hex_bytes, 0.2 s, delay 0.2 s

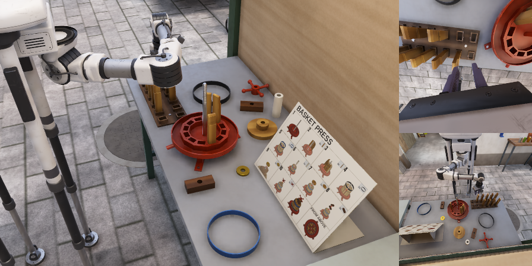R -156 828 1379, 0 100 0, 63 0 -77, 30. Base. Camera 1798, -1 64 77, 100 1 0

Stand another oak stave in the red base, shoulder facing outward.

7AC77D8C08018028FEB99800800800
